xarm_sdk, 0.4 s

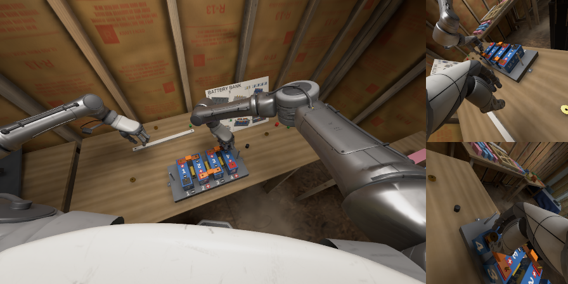R 548 -13 135, 0 0 -100, -51 -86 0, 28, tips 15 28 134, 26 73 135, 7 73 135, -11 44 71. L 485 401 193, 0 0 -100, -3 100 0, 28, tips 15 -28 135, 26 -73 135, 6 -72 135, -11 -43 71. Base. Head 5 55. Camera 127 11 761, 57 5 -82, 9 -100 0
right.set_servo_cartesian([547.6, -12.7, 134.9, -179.9, 0.4, -30.8])
right.set_gripper_position(231)
right.move_thumb(14.9, 28.4, 134.0)
right.move_index(25.6, 72.9, 135.2)
right.move_middle(6.6, 72.7, 135.5)
right.move_ring(-10.7, 43.6, 71.1)
left.set_servo_cartesian([484.6, 401.3, 193.2, -179.9, -0.1, -178.3])
left.set_gripper_position(232)
left.move_thumb(14.8, -28.2, 134.7)
left.move_index(25.5, -73.1, 135.3)
left.move_middle(6.4, -72.3, 134.8)
left.move_ring(-10.7, -43.4, 71.1)
base.move(0.0, 0.0, 0.0)
head.move(5.3, 55.1)

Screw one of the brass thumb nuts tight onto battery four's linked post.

right.set_servo_cartesian([547.6, -12.6, 128.1, -179.9, -0.3, -27.5])
right.set_gripper_position(135)
right.move_thumb(15.9, 32.4, 134.0)
right.move_index(25.7, 65.4, 135.3)
right.move_middle(6.6, 65.2, 135.5)
right.move_ring(-10.7, 43.6, 71.2)
left.set_servo_cartesian([485.0, 401.2, 193.1, -179.9, -0.1, -178.3])
left.set_gripper_position(236)
left.move_thumb(15.0, -28.2, 134.2)
left.move_middle(6.3, -72.3, 134.8)
left.move_ring(-10.7, -43.4, 70.8)
head.move(5.4, 55.1)
